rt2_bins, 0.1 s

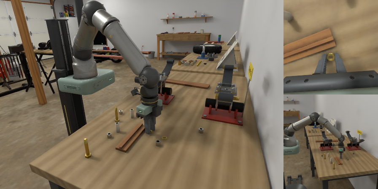R 589 -261 814, 0 0 -100, 28 96 0, 21. Base. Camera 829 -833 1216, -40 84 -37, 91 42 -3

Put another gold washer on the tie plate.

0 127 130 144 128 128 128 255 128 128 128
